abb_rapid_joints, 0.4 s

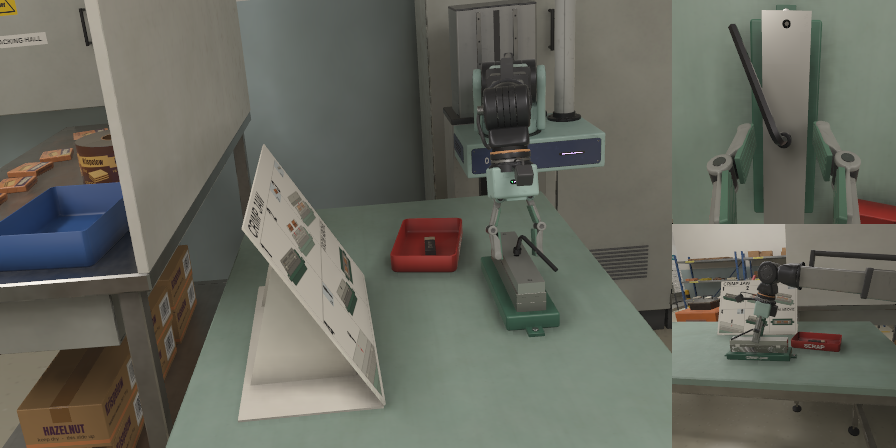R joints 12 97 165 163 3 -81 -14, 879 -166 83, 29 0 -96, 4 -100 1, 52. Torso joints 534. Base. Camera 2011 -414 557, -94 -3 -34, 0 100 -9
MoveAbsJ [12.2,97.1,164.6,162.7,3.3,-80.8,-14.4], vmax, fine, tool0;
g_MoveTo 51.9;
Set_torso [533.9];
Set_base [0.0,0.0,0.0];

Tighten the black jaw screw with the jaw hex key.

MoveAbsJ [10.9,98.9,205.5,203.7,0.2,-98.7,-25.5], vmax, fine, tool0;
